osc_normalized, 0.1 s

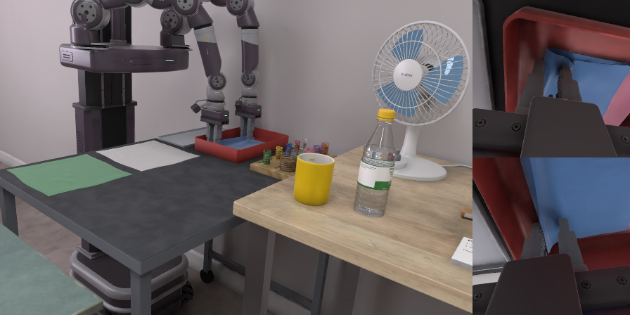R 361 103 31, 0 -1 -100, 100 1 0, 20. L 362 301 31, 1 0 -100, 100 0 1, 20. Base. Camera 1293 -967 421, -58 76 -30, 78 62 7

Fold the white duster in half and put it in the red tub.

[-0.001, 0.004, 0.012, 0.000, 0.000, 0.000, 0.56, -0.007, 0.003, 0.012, 0.000, 0.000, 0.000, 0.57, 0.000, 0.000, 0.000]
